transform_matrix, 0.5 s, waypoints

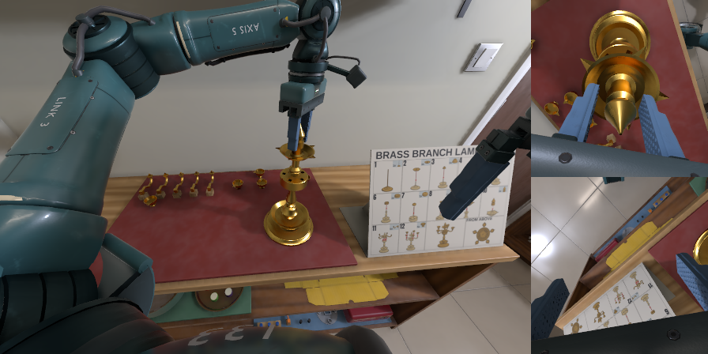R 320 -149 343, 0 0 -100, 0 100 0, 110. L 473 133 310, 0 1 -100, -99 15 0, 42. Base. Head 26 37. Camera 107 38 486, 72 35 -60, 44 -90 0
right matrix: -1.000 0.000 0.000 0.320 0.000 1.000 0.000 -0.149 0.000 0.000 -1.000 0.343; gripper: 0.110
left matrix: -0.148 -0.989 0.002 0.473 -0.989 0.148 0.009 0.133 -0.009 0.000 -1.000 0.310; gripper: 0.042
base: 0.000 0.000 0.000
head: 0.451 0.649

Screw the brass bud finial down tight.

right matrix: -1.000 0.000 0.000 0.320 0.000 1.000 0.000 -0.148 0.000 0.000 -1.000 0.343
left matrix: 0.842 -0.540 0.000 0.470 -0.540 -0.842 0.003 0.133 -0.002 -0.003 -1.000 0.309
